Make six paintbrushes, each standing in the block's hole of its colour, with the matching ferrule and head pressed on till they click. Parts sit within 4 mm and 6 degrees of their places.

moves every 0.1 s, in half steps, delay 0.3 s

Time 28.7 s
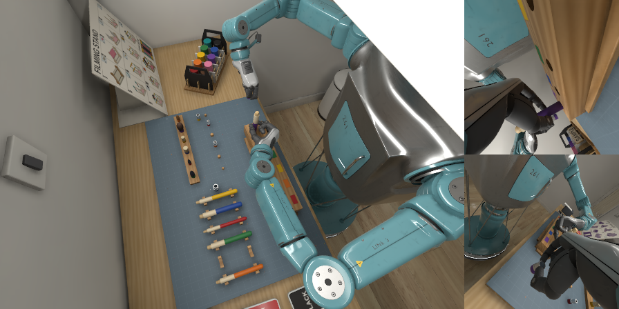C563 R518655389500600500529500404004t518533606i518560608m507544565e558611461 L523656356456531584412502453007t515469625i516439626m507456566e552629241

R507466457498540500500 L517478440495488483500t500504500i499495500m500500501
R506466458500538500500 L495470426489478468500t500503500m500499503
R504466458500538500500 L474464423482470457500m500500504
R504466458500540500500 L461466425479468452500m500500504
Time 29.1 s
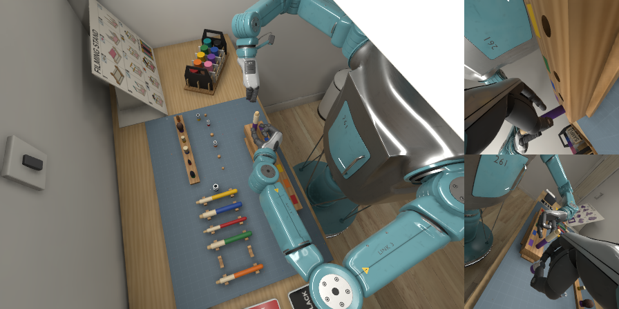C563 R519648380500600500501500400004t518533606i518560608m507544565e558607461 L526654349454536581414506449012t515472625i515435626m506456566e555625234

R504466458498540500500 L456472428479466450500
R504466460498538500500 L452478430479466450500m500500502
R504466458500538500500 L454484432479466450500m500500502
R504466458500538500500 L452490432479466450500m500500502
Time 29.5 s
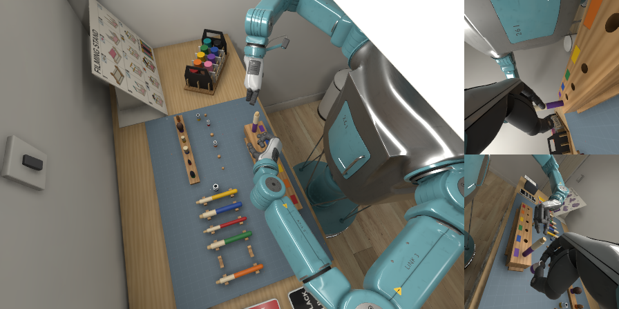C563 R520641372500600500473500404004t518533606i518560608m507544565e556604459 L519648332453561564433523429015t515474625i515432626m507456570e560610226

R504466458500540500500e470466471 L452496432479466450500m500500502
R504466458498540500500e469462465 L452504434479466450500m500500502
R504476464498534500500 L454510434479466450500
R504498476498522500500 L454518434479466450500
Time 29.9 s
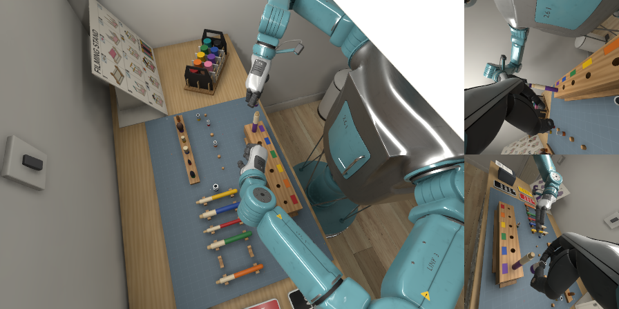C563 R521634363500600500448500415004t518533606i518560608m507544565e549598453 L510647317467584543462530413015t515474625i515432626m507456572e561597225

R502508488500512500500 L452522434479466450500
R501506494 L451526436477466450500
R500502498500502500500 L451526436479466452500
L452528434479466452500
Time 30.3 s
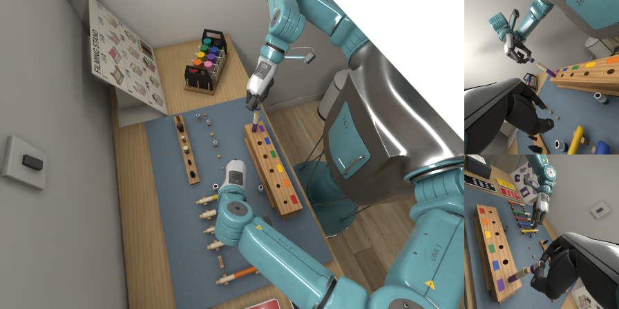C563 R522632357500600500434499425004t518533606i518560608m507544565e545595448 L501651303492597525495524403015t515474625i515432626m507456574e558592230

L457526441480470456500
L465520454485476467500
L478512470491486480500
L490506486495494491500e492516513
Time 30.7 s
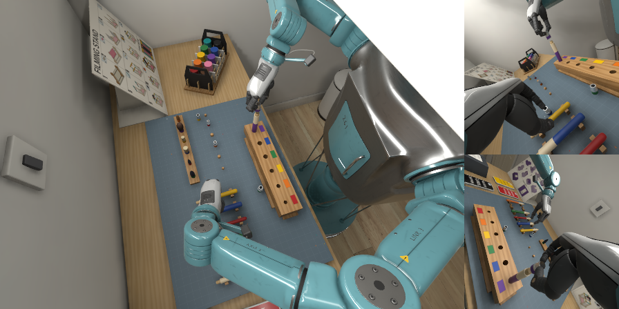C563 R522632357499600500433500426004t518533606i518560608m507544565e545594448 L492656289521597512524507403015t515474625i515432626m507456574e550593240

hold
hold
L500500500
Rt499501500i501495498m500500499
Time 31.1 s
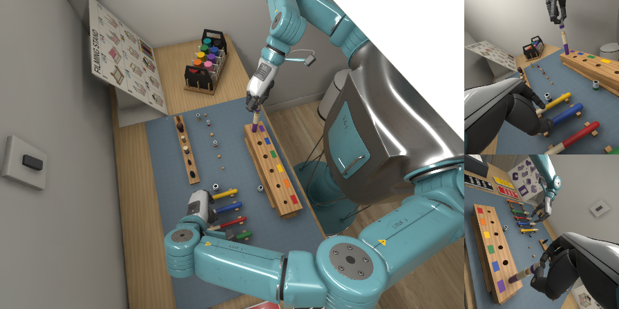C563 R522632357499600500433499426004t518533606i518560608m507544565e545594448 L490658285530595510531500405015t515474625i515432626m507456574e547597244

hold
hold
R500510498 L506516501
R500520498 L512534504
R502522498 L516546504
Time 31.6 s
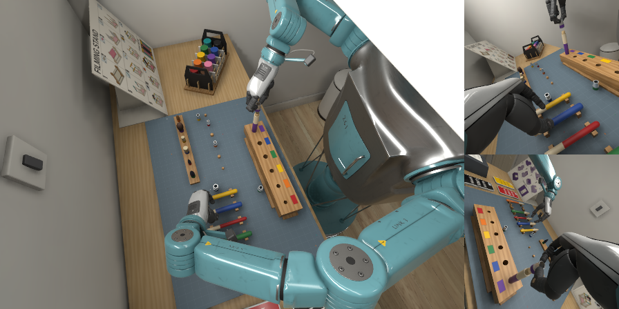C563 R522632357500600500433499426004t517533607i519559608m507544565e545595448 L489658285529595510530500405015t515474625i515432626m507456574e547597244

R500518500 L516546504t500496500i500505500
R500514500 L514538504t500494500i500507500
R502512500 L508528503i500507500
R502510500 L504516501t500495500i501507500
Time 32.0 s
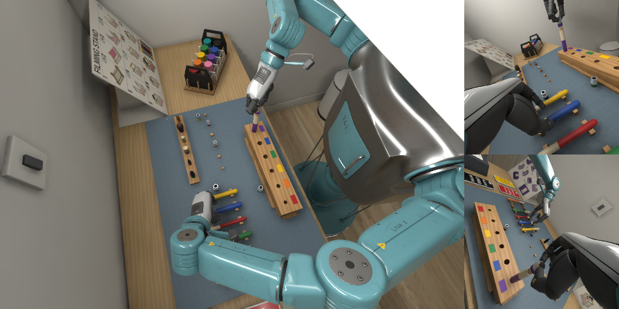C563 R522636357500600500433499426004t517533607i519559608m507544564e544596448 L492665286530595509530500405014t515474625i515432626m507456574e548599242

R500508500 Lt500495500i501507500
Lt501497499i501505499
Lt501493498i501508497m500500498
Lm500500497
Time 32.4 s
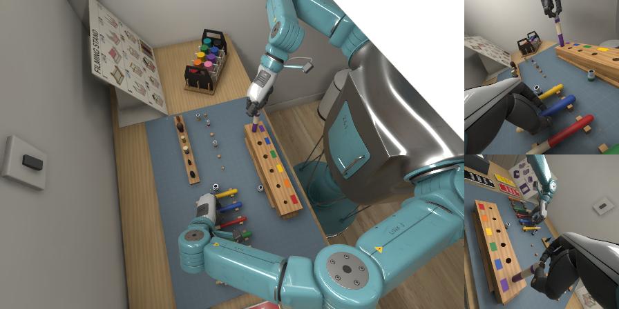C563 R522638357499600500433499426004t517533607i519559608m507544564e544598448 L493670286529595510530500405005t515468625i515440626m507456574e548601242

Li501507497m500500497
Lm500500497
hold
Lt501493498m500500497
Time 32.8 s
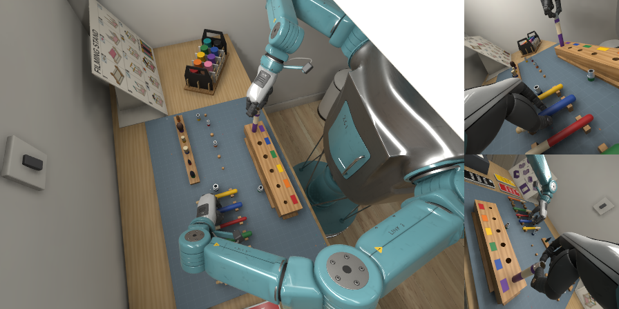C563 R522638357499600500433499426004t517533606i519559608m507544564e544598448 L493670286529595510530500405004t515468625i516441626m507456571e548601242

hold
Lm500500497
hold
Lt501494498m500500497
hold
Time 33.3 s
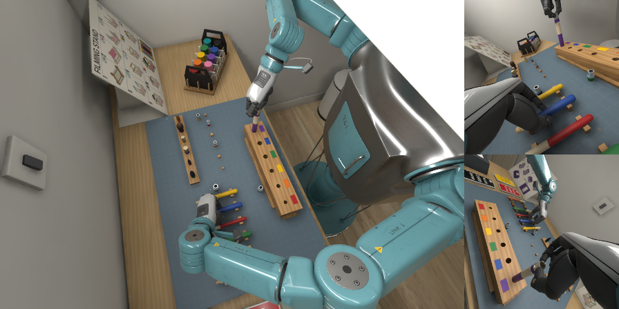C563 R522638357499600500433499426004t517533606i519559608m507544564e544598448 L493670286529595510530500405004t515468625i516441625m507456567e548601242

hold
hold
hold
hold
hold
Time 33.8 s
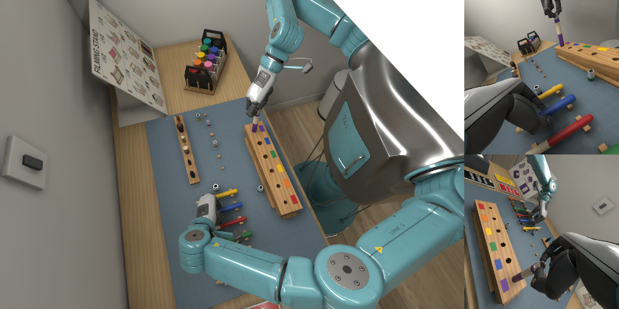C563 R522638357499600500433499426004t517533606i519559608m507544564e544598448 L493670286529595510530500405004t515468624i516441625m507456564e548601242

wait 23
R502512502 L500472500501502504500
R502522502 L504444503503506509500
R504528503 L510436514507512517500
R503532505 L518448525510516524500
R503538505503500496500t501502499i500496499 L521464532512520528500
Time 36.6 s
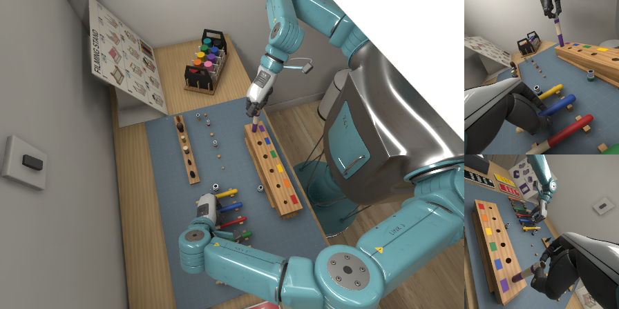C563 R522639357499600499433499426004t517533606i519559608m507544564e545598448 L493666286527596510530501404005t515468624i516441625m507456564e549598240

R501542504 L523476534513522530500
R501542504 L525484536513522530500
R501538504 L525486536513522530500
R501526504 L522486538513522530500
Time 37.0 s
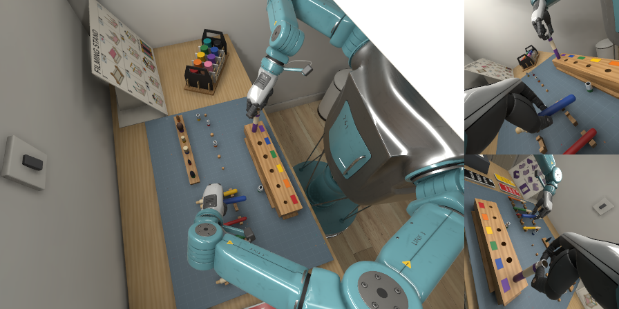C563 R522640357498600498433498426004t517534604i519561606m507544564e545599449 L497656291512598514516512402005t515468624i516441625m507456564e555593233

R500512502i500495501 L522486538513520530500
R500500502t501500500i500498500 L524484538513520530500
R500492500t500500499i500501500 L525484536513522530500
R498488500t500499499i500502499 L527486535513522530500
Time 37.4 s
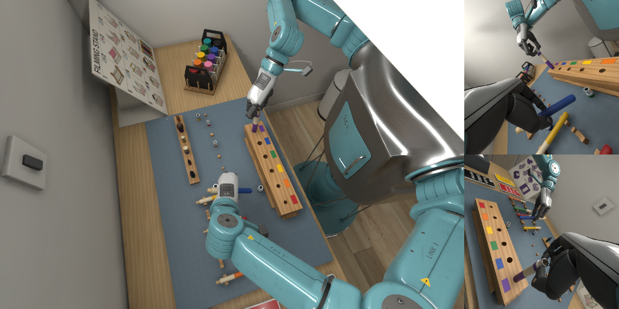C563 R522640357499600499433498426004t517534604i518561605m507544564e545599449 L502653299492597523497523403005t515468624i516441625m507456564e559594227

R498486498t499498500i500502499e500486498 L527486537513522530500
R500486500t499497501i500503500e502484498 L527486537513522530500
R500482500t500497500 L525488536513522530500t501493498i501505498
R500478500t500496500i500502501m500499504 L525490534513522530500
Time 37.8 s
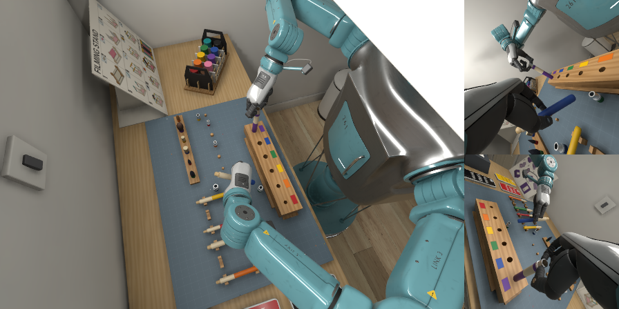C563 R522639357500600500433500426005t517533604i518563605m507544564e544598448 L507649307476591535476529407005t515468624i516441625m507456564e562598224

R496476499t500498501i499501501m500500506 L525490536513522532500
R474484498500498500500t500498502i499501502m500500506 L526490539513522532500
R446498498500496500500t501499502m500500505 L526492539513520530500
R415508497500494500500m500500504 L526494540513520530500
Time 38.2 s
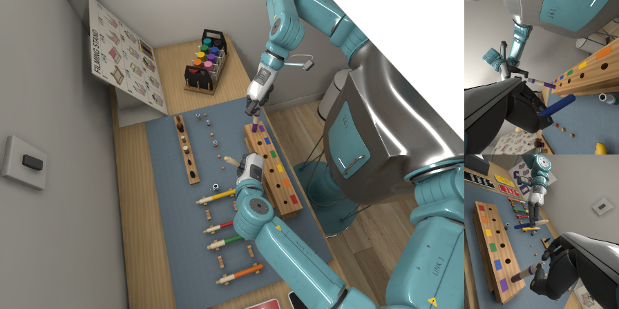C563 R522635357500600500433500426011t516529604i518565606m507544567e545595448 L511646316463580548455530416004t515467624i516441625m507456564e564602222

R397512496500492500500 L526496540513522530500
R391512495500490500500 L528498543513522530500
R389512497500492502500e473508463 L528500543513522530500
R389510497500492502500e472506459 L528500543513522530500
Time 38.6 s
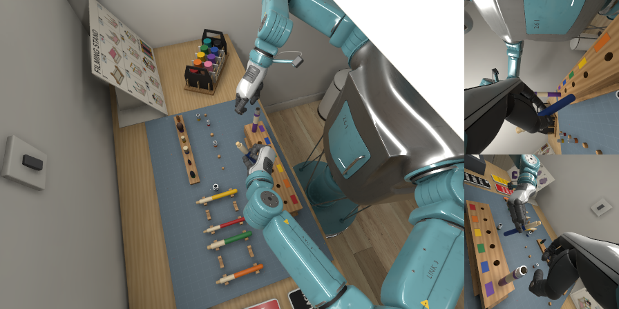C563 R509634357500600500435500424012t517528606i517566607m507544573e541597444 L517644324454565561437525426004t515467624i516440625m507456564e563608223

R395510496500492502500e471510453 L528498543513522530500
R413510497500494502500e475510456 L526498542513522530500
R438506498500496502500 L526500540513520530500
R468504499 L519510531510516524500
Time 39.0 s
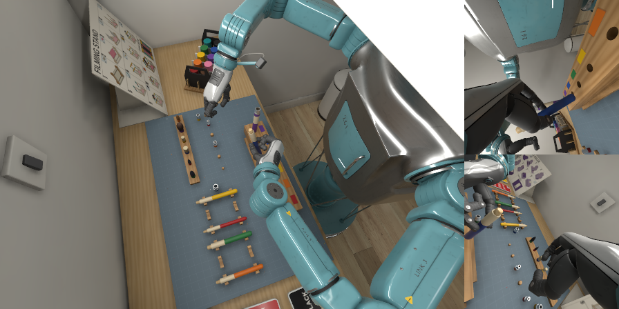C563 R486636356501600500441500420012t517528606i517566607m507544574e535600436 L522643334452548574422515440004t515467624i516440625m507456564e561616225

L513516522506510515500
L506512511503506507500
L503506505502502502500
hold
